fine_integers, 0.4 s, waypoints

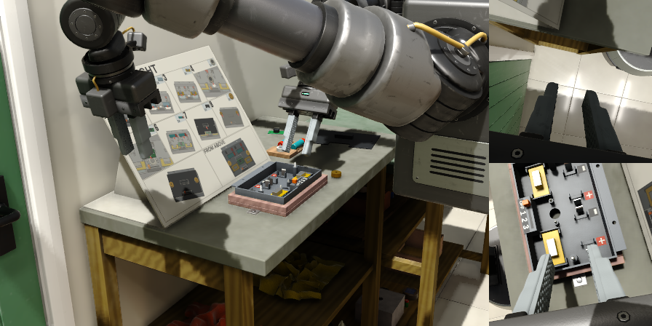R 434 -73 71, -1 52 -85, 100 2 0, 36. L 473 330 186, 2 -26 -97, -100 -5 0, 27. Base. Camera -169 944 486, 55 -76 -35, -82 -58 -3
43360,-7280,7062,-18921,-19295,-5302,3584,47323,32951,18628,21372,-20324,2885,2709,0,0,0

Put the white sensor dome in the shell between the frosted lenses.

54218,-18780,6388,-22725,-18994,-3024,3584,47356,32950,18611,21380,-20330,2866,2709,-14,0,3
